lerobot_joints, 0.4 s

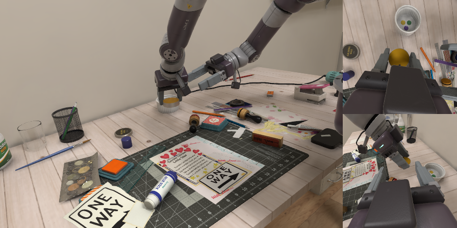R joints -4 66 27 48 -87 -65 36, 613 54 139, 23 93 -29, 97 -21 9, 82. L joints -1 47 36 56 49 14 -64, 655 137 92, 50 -19 -84, -35 -94 1, 56. Torso joints 697. Camera -25 565 378, 78 -49 -39, -57 -82 -11
{"right_j1.pos": -4.1, "right_j2.pos": 65.7, "right_j3.pos": 27.1, "right_j4.pos": 48.0, "right_j5.pos": -87.1, "right_j6.pos": -65.5, "right_j7.pos": 35.6, "right_grip.pos": 87, "left_j1.pos": -1.0, "left_j2.pos": 46.7, "left_j3.pos": 36.3, "left_j4.pos": 56.2, "left_j5.pos": 48.7, "left_j6.pos": 14.2, "left_j7.pos": -64.0, "left_grip.pos": 59, "t1.pos": 697.3}

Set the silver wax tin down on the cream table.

{"right_j1.pos": -4.5, "right_j2.pos": 66.0, "right_j3.pos": 18.7, "right_j4.pos": 52.9, "right_j5.pos": -107.5, "right_j6.pos": -63.2, "right_j7.pos": 41.7, "right_grip.pos": 87, "left_j1.pos": -3.2, "left_j2.pos": 58.0, "left_j3.pos": 37.7, "left_j4.pos": 45.9, "left_j5.pos": 53.1, "left_j6.pos": 10.5, "left_j7.pos": -65.1, "left_grip.pos": 49, "t1.pos": 696.4}
